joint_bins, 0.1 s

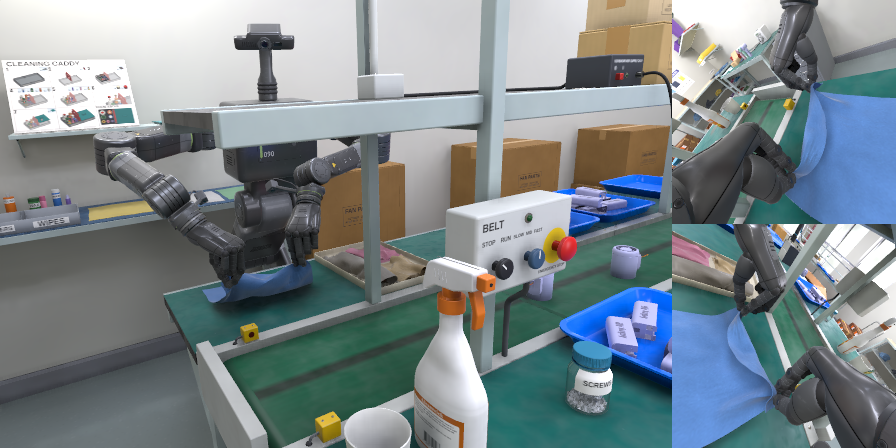R joints 88 60 -97 74 120 -45 -48, 572 -352 87, 3 4 -100, 68 73 5, 0, tips 15 35 123, 23 45 124, 6 42 123, -10 43 56, -22 41 51. L joints 84 -4 -93 66 58 -49 37, 552 -184 85, 4 -3 -100, -73 68 -5, 0, tips 15 -31 124, 22 -43 123, 4 -42 123, -10 -43 56, -22 -42 51. Torso joints 245. Base. Camera 1482 -620 461, -83 49 -27, 51 86 -5

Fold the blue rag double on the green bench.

127 126 129 124 128 127 126 0 128 128 128 128 128 128 128 128 128 128 128 128 128 128 128 128 127 128 126 127 127 130 0 128 128 128 128 128 128 128 128 128 128 128 128 128 128 128 128 128 128 128
